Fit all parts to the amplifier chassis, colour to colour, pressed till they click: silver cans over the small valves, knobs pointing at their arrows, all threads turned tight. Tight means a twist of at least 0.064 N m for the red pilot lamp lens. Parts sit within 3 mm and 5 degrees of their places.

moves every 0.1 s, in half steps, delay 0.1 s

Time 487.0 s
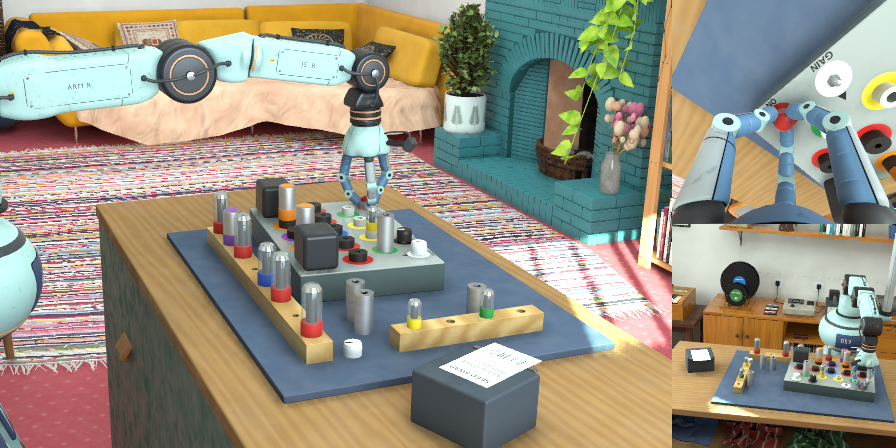C518 R517647728503600501417503444018t500483646i516502645m487512646e434579694

Rt501509496i485506496m505484495
Rt501509496i484506495
Rt501509496
hold
Rt501509496i486503495m507486494
Rt500504498i494500498m504494498
Rt500499500i500501500m499500500
Rt500498500i502502500m498501500
Rt500496500i503504500m495502500
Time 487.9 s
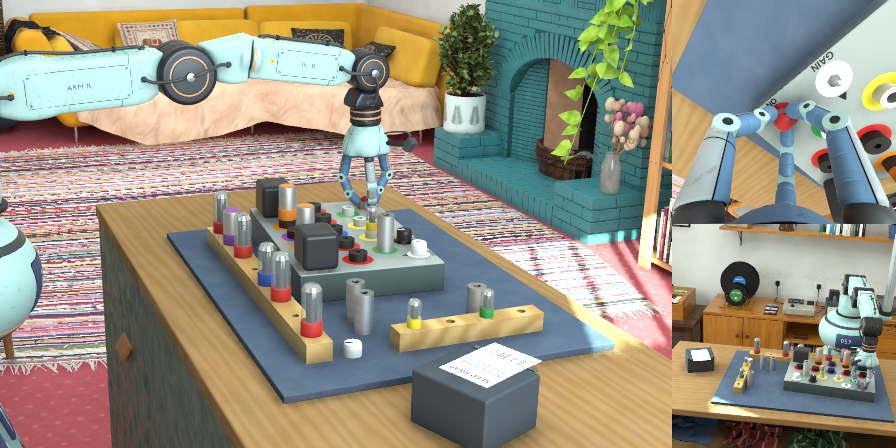C518 R517647728503600501419503442019t500482646i517502646m487513646e434579694

Rt500488500i510510500m488504500
Rt500487500i511512500m488503500
Rt500491500i508509500
Rt500497500i503505500m496500500
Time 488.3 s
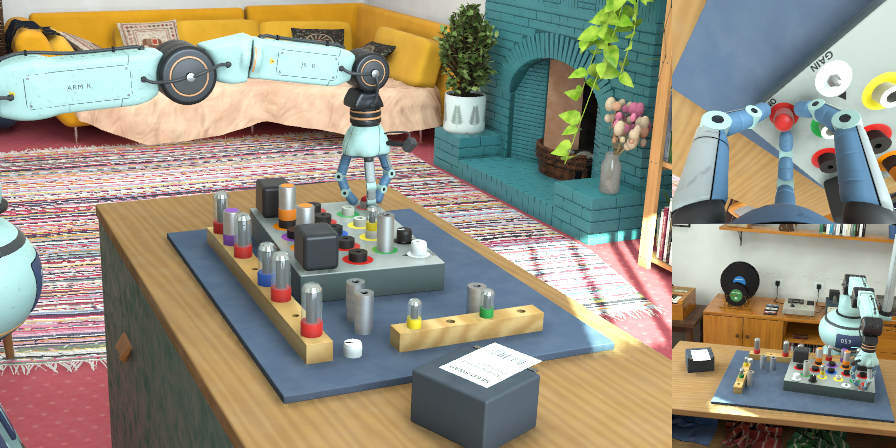C518 R517647728503600501419503442040t500472646i525511646m477516646e434579694

hold
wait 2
R500498500
R500484500
R499464498
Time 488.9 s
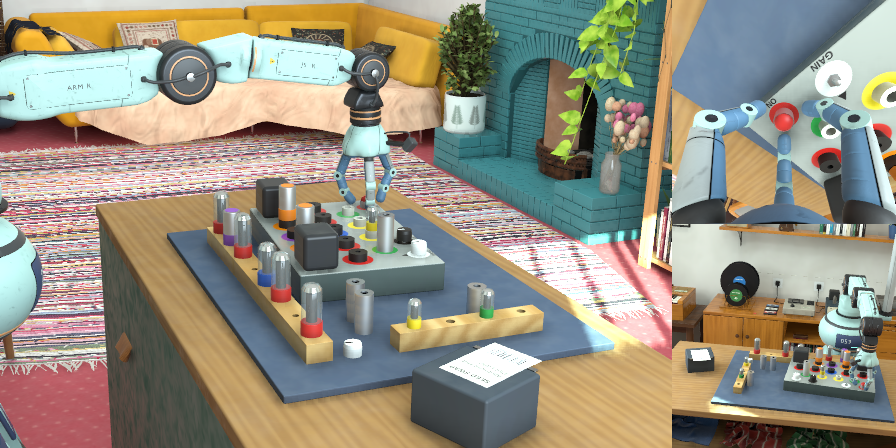C518 R517647728503600501418503442047t500468646i528515646m473516646e434579694

R496444485
R490432460
R487438432
R481456412
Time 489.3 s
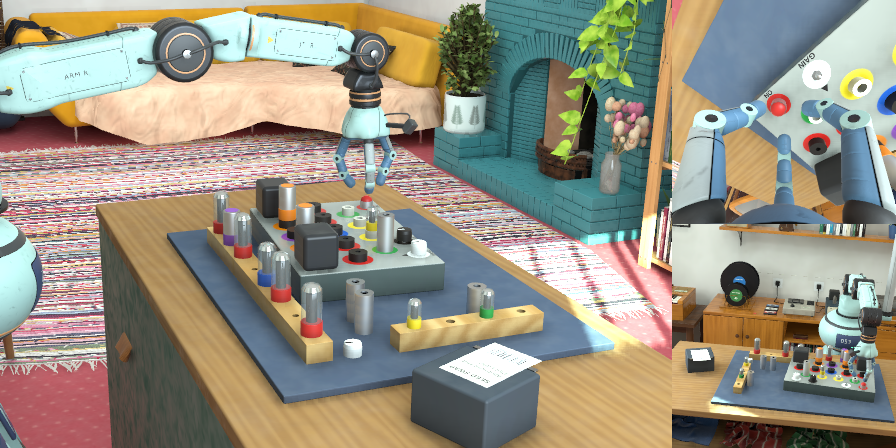C518 R516635724503600501418504442047t500468646i528515646m473516646e432565692

R480474400
R481486397500500503500
R480494393
R480498393498498501500
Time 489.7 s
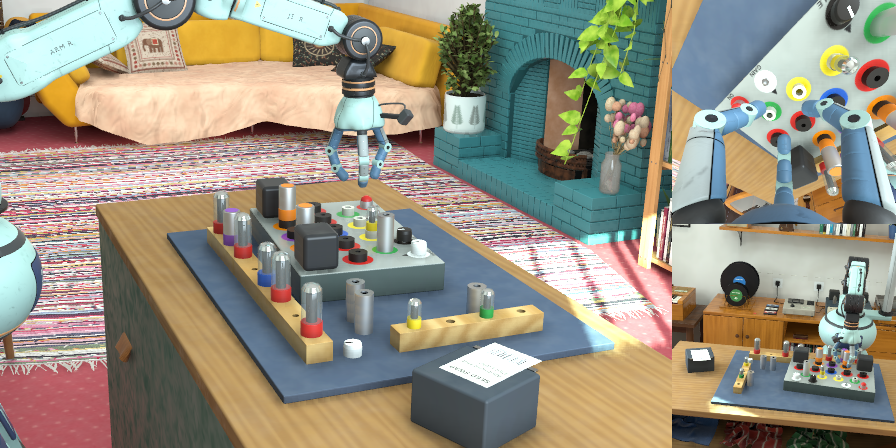C518 R512629703503600502418504442047t500468646i528515646m473516646e428545681

R481498394498498501500
R481498394
R480500393498500501500
R480500393
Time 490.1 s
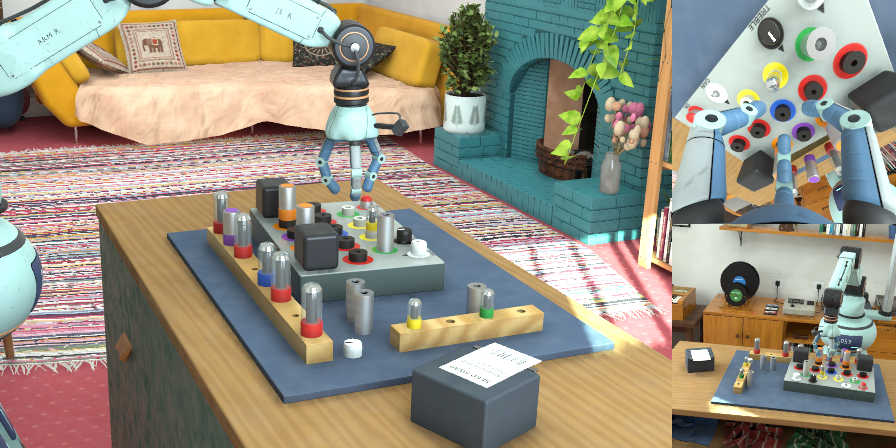C518 R508628679503600501419503442047t500468646i528515646m473516646e424535669

R481498394498500501500
R481498397
R482500396498500501500
R480500393
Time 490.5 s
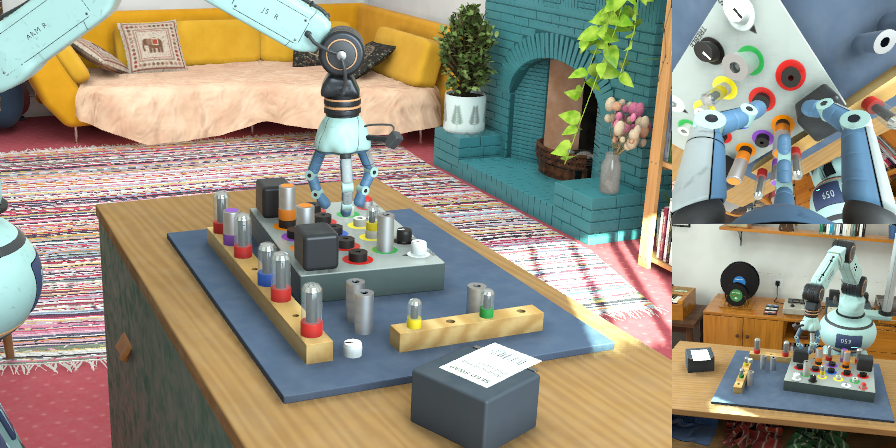C518 R504628656502600501419502441047t500468646i528515646m473516646e422530659

R480498393498500501500
R481498394
R481500394500500503500
R481500397
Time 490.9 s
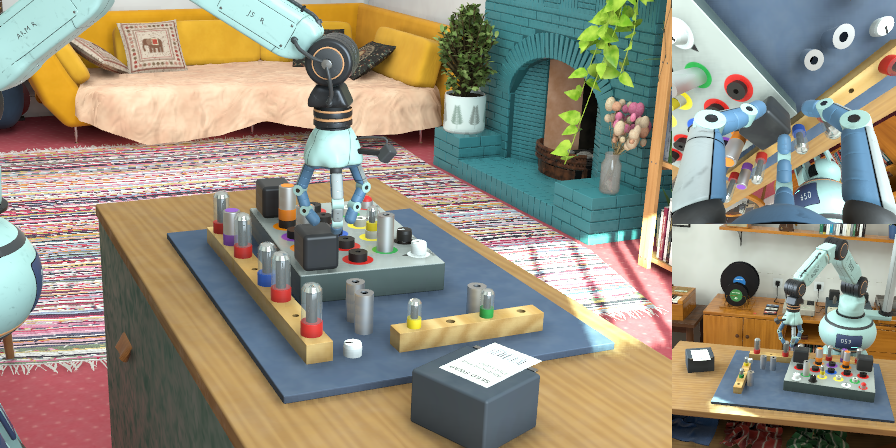C518 R499628632502600501419502441047t500468646i528515646m473516646e420529648

R480498393498498501500
R481498392
R482502396498500501500
R483504400
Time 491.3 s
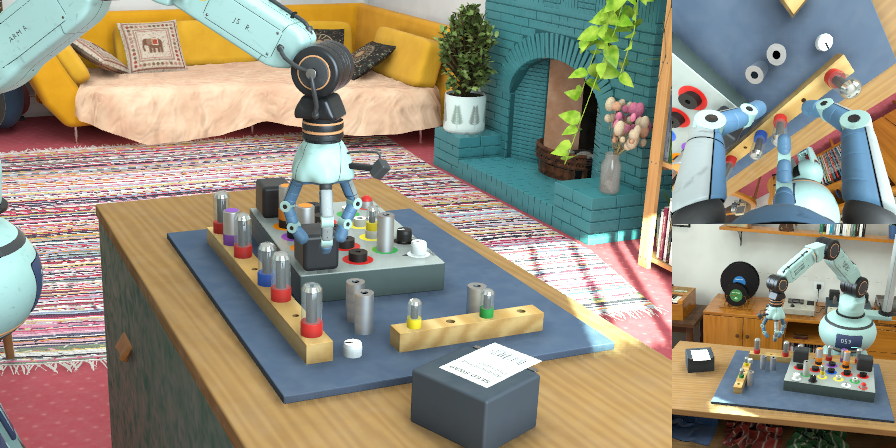C518 R495627608501600501419501441047t500468646i528515646m473516646e419531637

R485504416
R487506440498500501500
R492508463
R498510484
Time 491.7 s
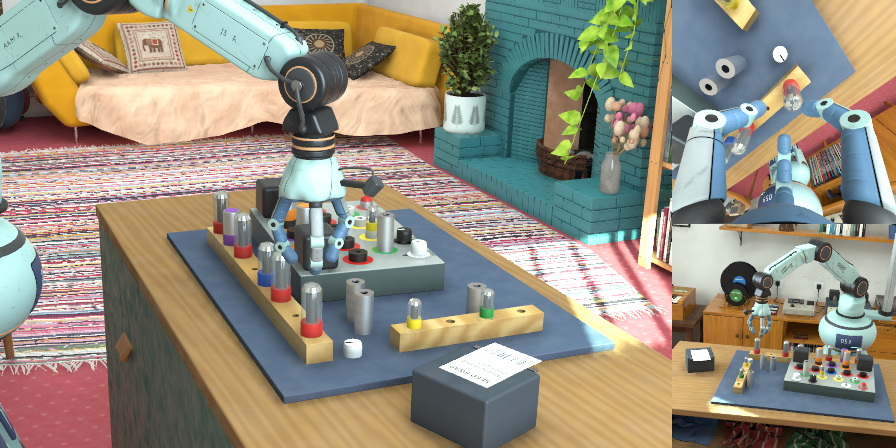C518 R492628590500600501419500441047t500468646i528516646m473516646e419535628

R499508496
R500504500
hold
hold
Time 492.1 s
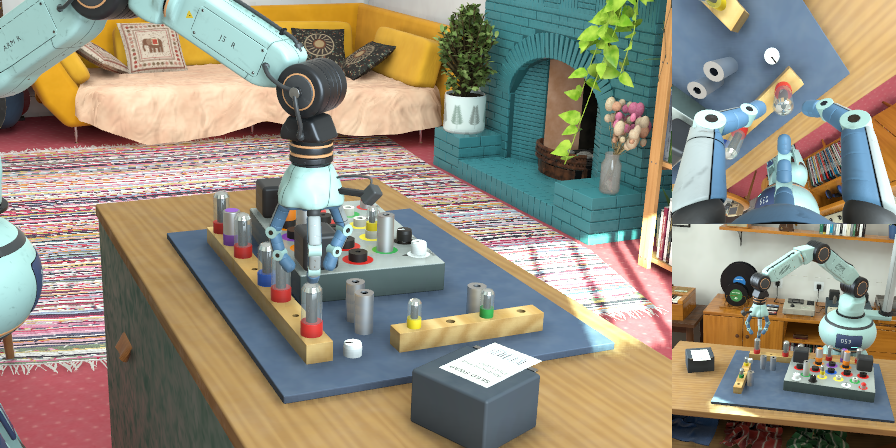C518 R491630588500600500419500441047t500468646i528516646m473516646e419536627

hold
R503508500
R506516501
R506530501
R502538499
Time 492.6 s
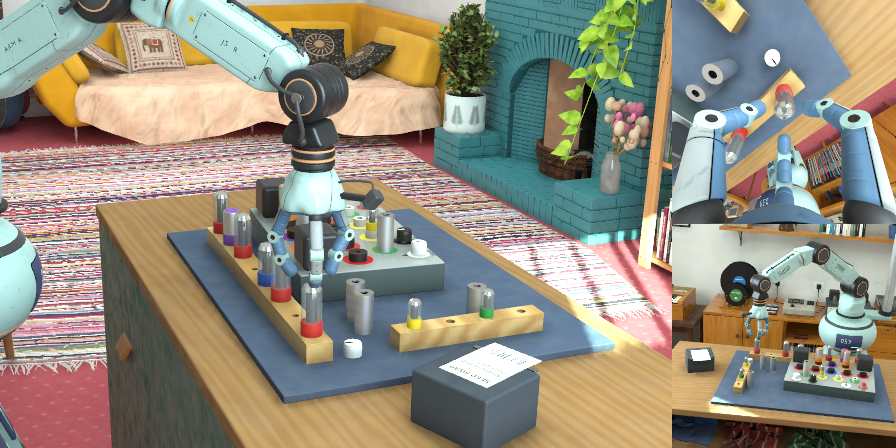C518 R492632588500600500419500441047t500468646i528515646m473516646e420538627

R500540500
R500534500499498498500
R500524500
R500512500500500500500
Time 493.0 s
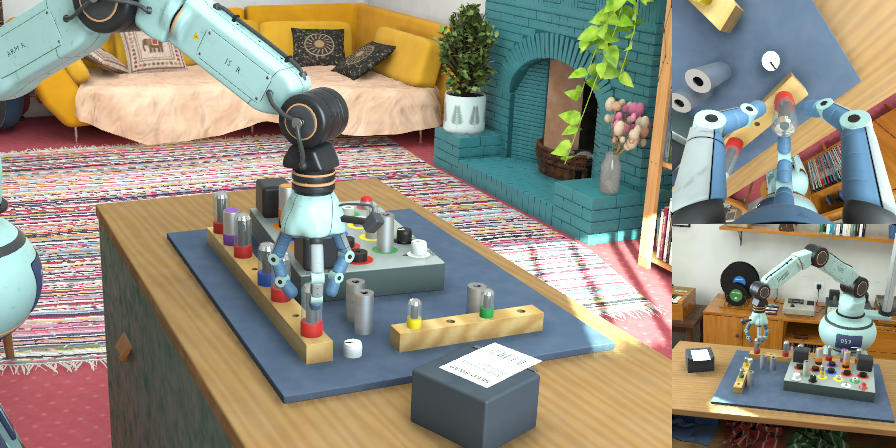C518 R492641588500600500420500440047t500468646i528516646m473516646e422541626

R500506500
hold
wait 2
Rt500505500i497499500m503498500
hold
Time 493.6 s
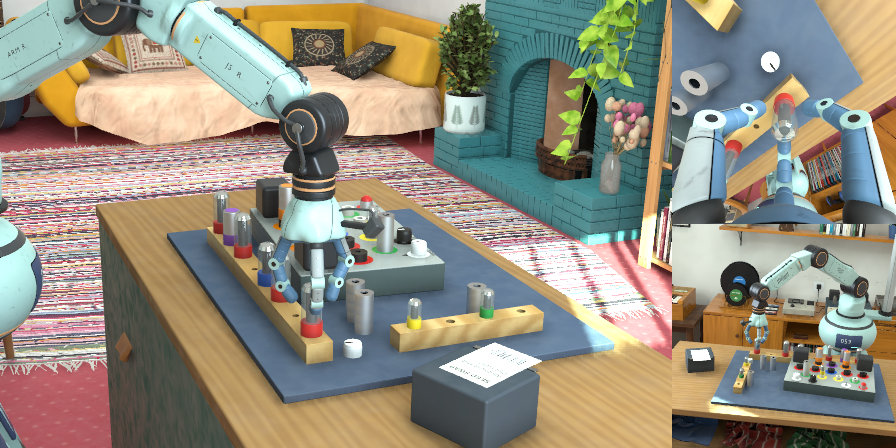C518 R492642588500600500420500440047t500468646i528516646m473516646e422542625

Rt500505500m503498500
Rt500505500i497498500m503498500
Rt500504500m503498500
Rt500504500i497498500m503498500
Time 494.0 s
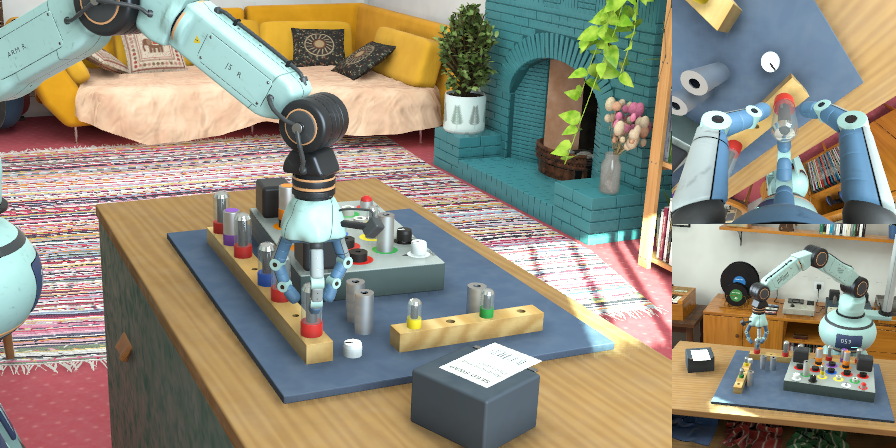C518 R492642588500600500420500440038t500475646i525514646m476514646e422542625

Rt500505500i497498500m503498500
Rm503498500
Rt500505500i497498500m503498500
Rt500499500i497498501m499500500
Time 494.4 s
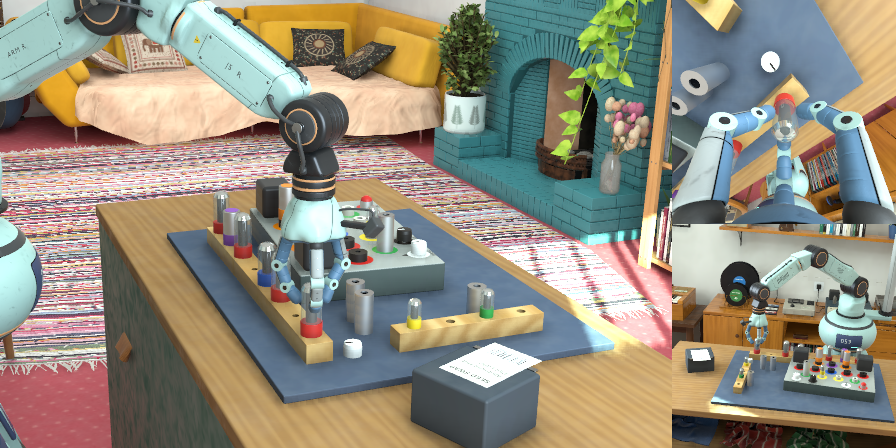C518 R492642588500600500420500440030t500480647i522512646m479512646e422542625

Rt500499500i497498501
Ri499500500
Rt500513495i487493493m515491494
Rt500522489i476486484m527485485
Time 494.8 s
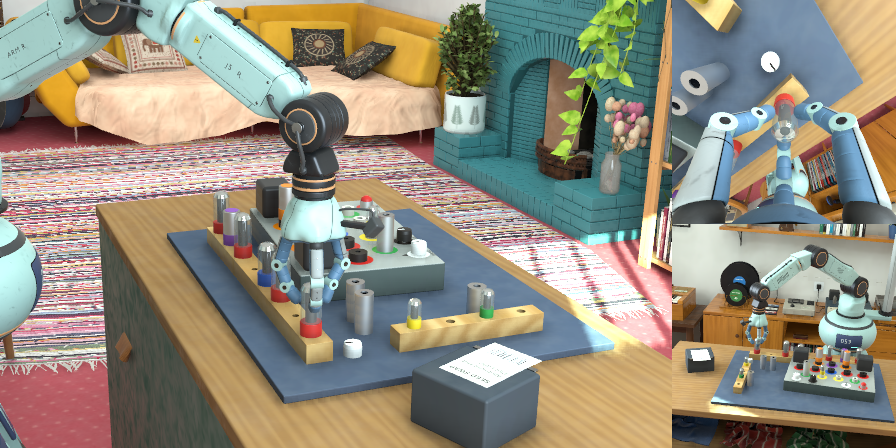C518 R492642588500600500420500440029t500480647i519511647m479512646e422542625

R500490500t500520490i478487486m524486486
R500470500t500522488i475486484m527484483
R502450513i474486483
R508436531t500522488m528483482
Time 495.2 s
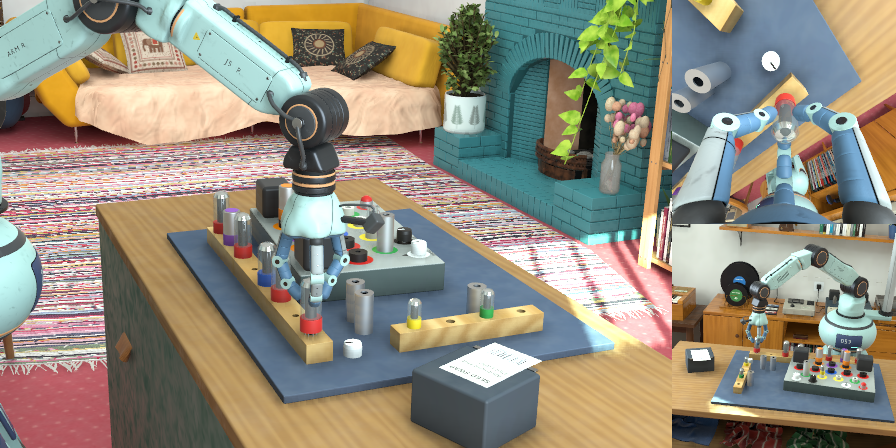C518 R492639588500600500420500440023t500483646i517510645m481511646e421540626

R515436556t500523487i472484481m530482480
R522448576t500526484i469482477m533480476
R526458588t500529481i466481473m535479472
R525468591
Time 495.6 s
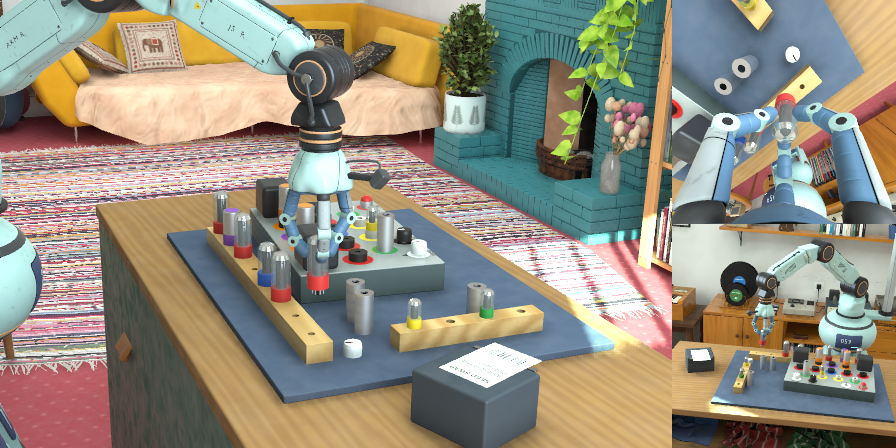C518 R495626600500600500420500440023t500483646i517510645m481511646e420534633

R528472594t500528482i466481474
R527476597m535478472
R526480595
R527480597502500499500
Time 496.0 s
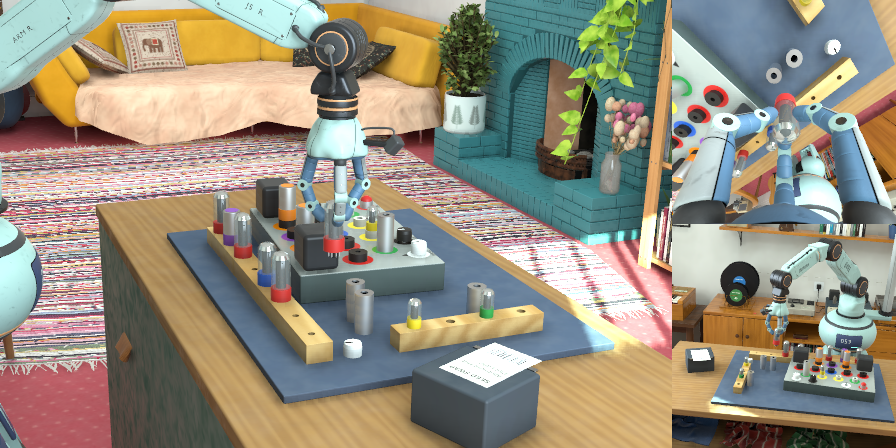C518 R501620620500600500420499440023t500484645i517510645m481512646e421531643

R527486597
R529496596
R526514585
R522534573
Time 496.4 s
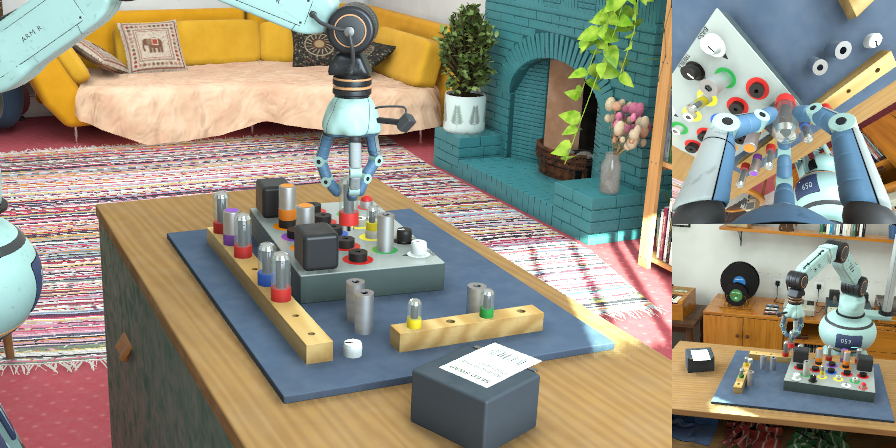C518 R507617641500600500420500440022t500484645i517510645m481511646e423533652

R514544549
R507542522
R502532506
R500520503
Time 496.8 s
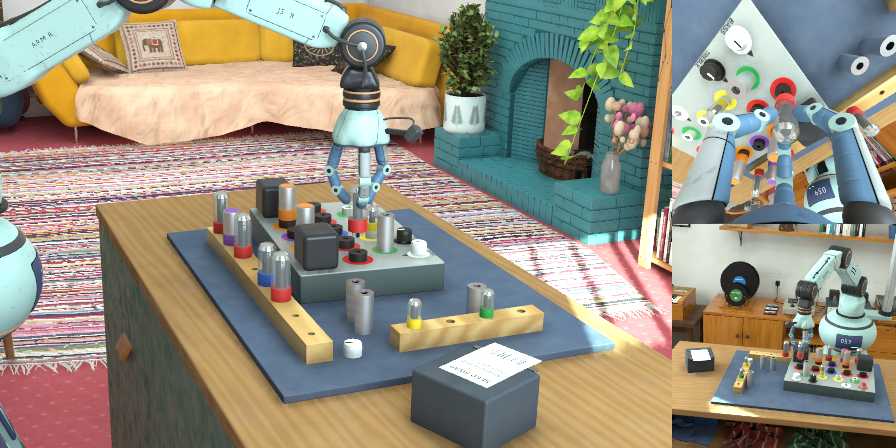C518 R511625653500600500420500441022t500484645i517510645m481511646e427538657

R500510500
R500504500
hold
hold
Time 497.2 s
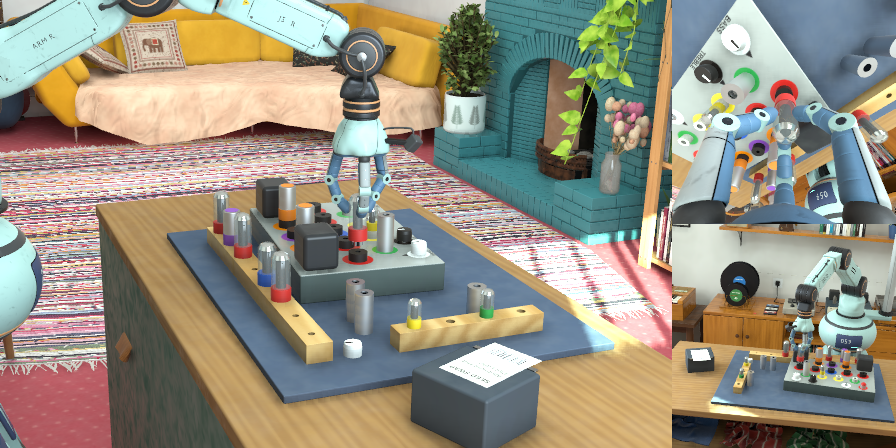C518 R511628653500600500420500440022t500484645i517510645m481511646e427538657

Ri466482474m535478471
hold
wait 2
R502502499501500502500
R503506500502500503500
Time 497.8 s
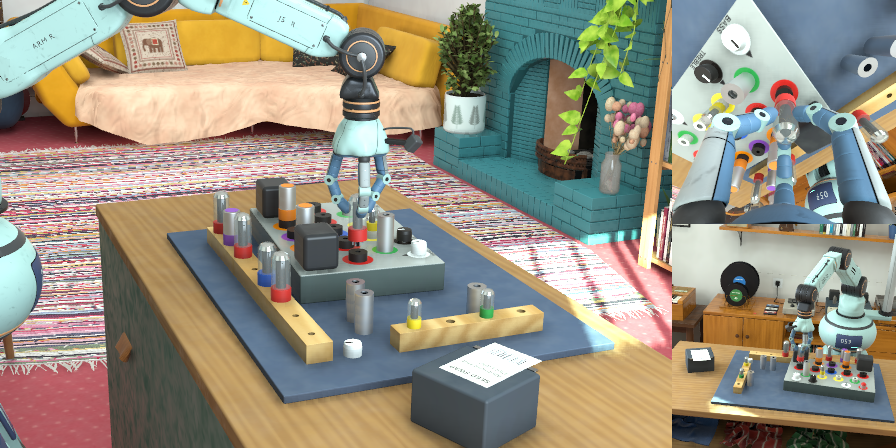C518 R511628653500600500420500440022t500484645i517510645m481511646e427538657

R504508499502500503500
R504506499502500503500
R502508499
R500510500
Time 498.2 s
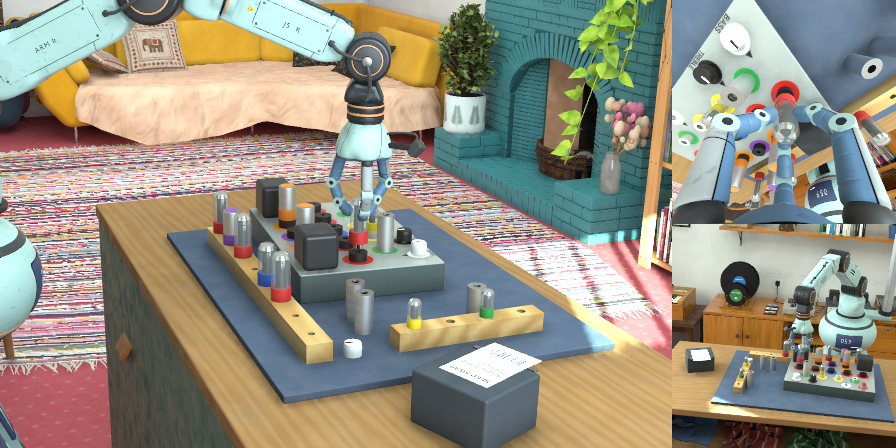C518 R511630653497600502420499440022t500484645i517510645m481511646e429541657

R500510500
R498510501
R500510500
R500510500
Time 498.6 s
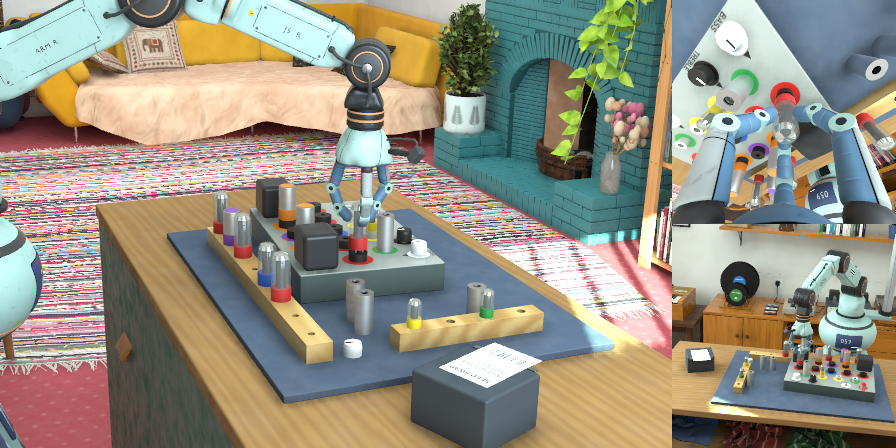C518 R511632653497600502420499440022t500484645i517510645m481511646e429542657

R500510500
R500510500
R500512500
R500516500
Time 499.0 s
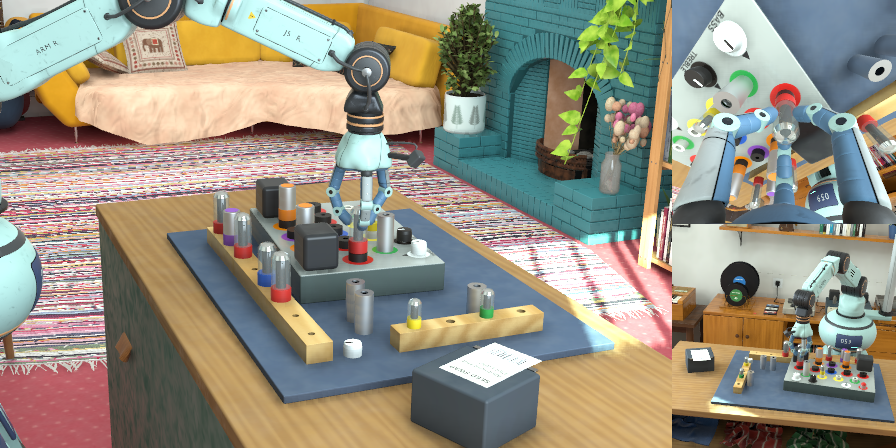C518 R511633653498600502420499440022t500484645i517510645m481511646e430543657

R500520500i467483475m536479471
R500524500
R500528500t500528482i467480474m535479473
R500532500
R500534500
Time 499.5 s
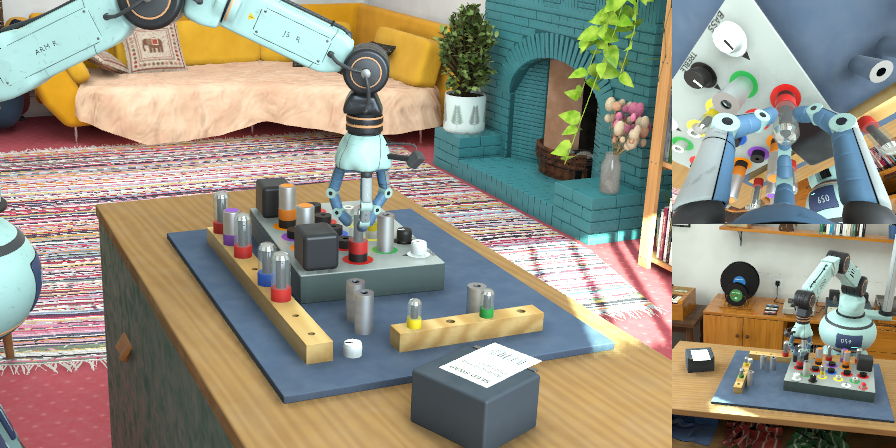C518 R511634653498600502420500440022t500484645i516510645m481512645e430543657

R504502499500500500500
R502502499
R502504499500500500500
hold
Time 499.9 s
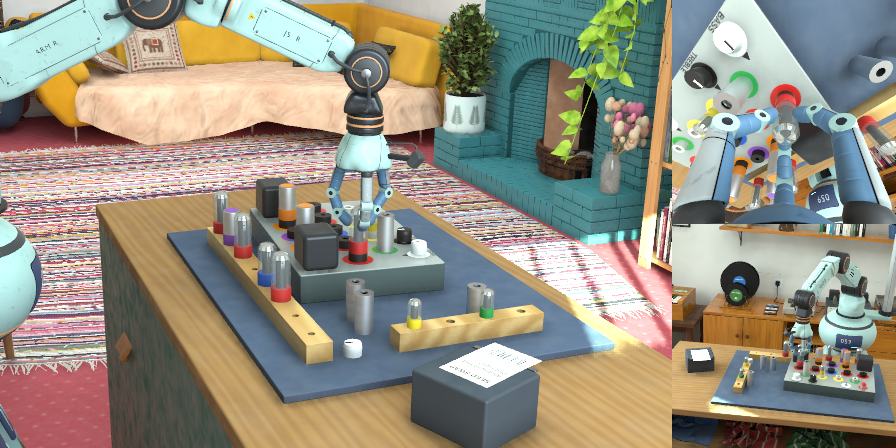C518 R511634653498600502420500440022t500484645i516510645m481512645e430543657

hold
hold
R500500500
R500498500
R500498500
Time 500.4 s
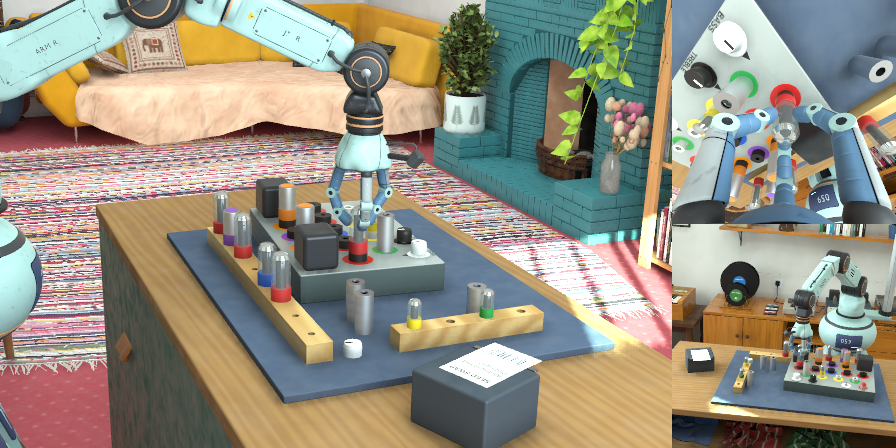C518 R511634653498600502420500440022t500484645i516510645m481512645e430543657

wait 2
Rt500515492i482489489m520488489
Rt500500499i499500500m501500500
R500498500t500498500i501501500m498501500
Rt500496500i503502500m497502500
Rt500492500i505503500m495502500
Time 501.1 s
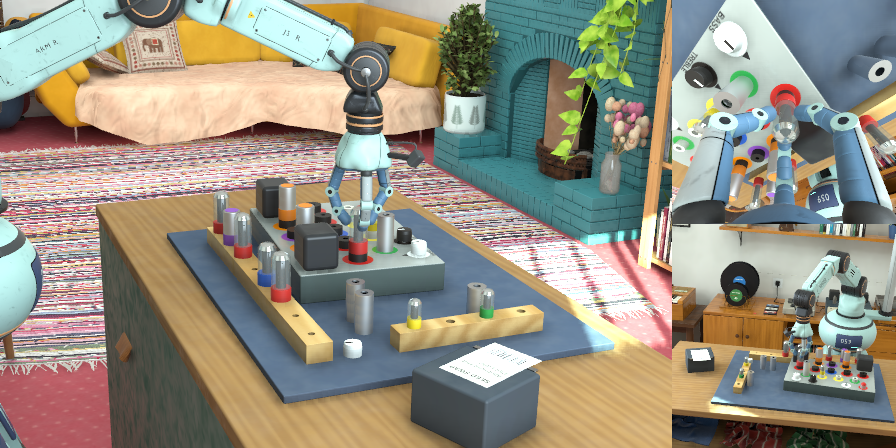C518 R511633653498600502420500440028t500481645i519511646m479513646e430542657

Rt500491501i506503501m495503500
Rt500494501i504502501m498501500
hold
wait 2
R500488500
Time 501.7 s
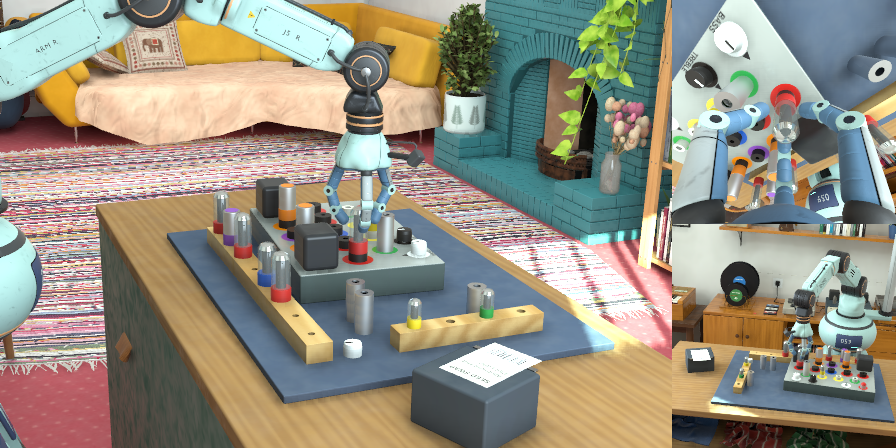C518 R511633653498600502420500440040t500472646i524514646m475515646e429542657

R500468500
R499454496
R498454487
R498470464498498501500
